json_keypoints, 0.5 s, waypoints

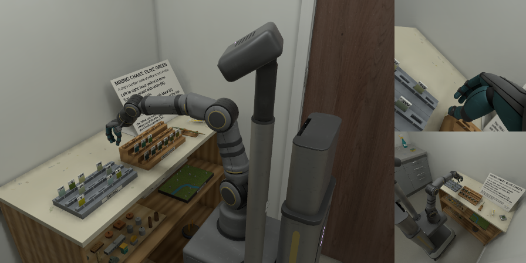R 566 40 936, 12 -1 -99, 99 -8 12, 16, tips 13 25 105, 17 54 105, 4 54 105. Base. Camera -280 794 1535, 47 -75 -46, -86 -51 -3
{"arm": {"points": [551.5, 40.9, 1054.9, 548.4, 41.2, 933.6, 584.3, 38.4, 938.1], "thumb": [12.6, 24.8, 104.9], "index": [17.5, 53.6, 105.1], "middle": [3.8, 53.8, 105.2]}, "base": [0.0, 0.0, 0.000]}

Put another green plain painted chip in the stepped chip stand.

{"arm": {"points": [586.7, 240.6, 1009.6, 582.4, 240.3, 888.3, 618.6, 240.2, 892.5], "thumb": [12.7, 24.3, 104.4], "index": [17.4, 53.9, 105.3], "middle": [3.8, 53.7, 105.2]}}
